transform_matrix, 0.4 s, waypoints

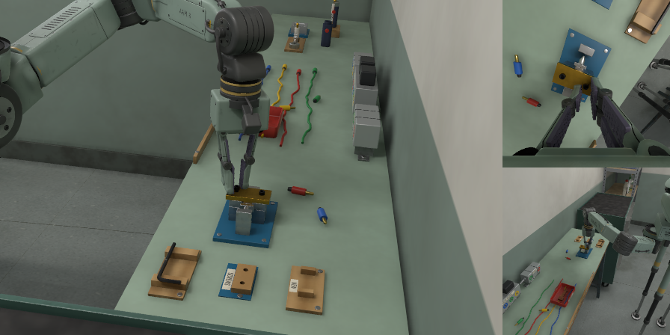R 646 14 76, 0 0 -100, -95 -30 0, 15. Base. Camera 691 -896 543, -2 90 -44, 100 5 6
matrix: 0.304 -0.953 0.003 0.646 -0.953 -0.304 0.002 0.014 -0.001 -0.004 -1.000 0.076; gripper: 0.015
base: 0.000 0.000 0.000

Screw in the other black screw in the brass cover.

matrix: 0.304 -0.953 0.002 0.647 -0.953 -0.304 -0.003 0.014 0.003 -0.001 -1.000 0.076; gripper: 0.008
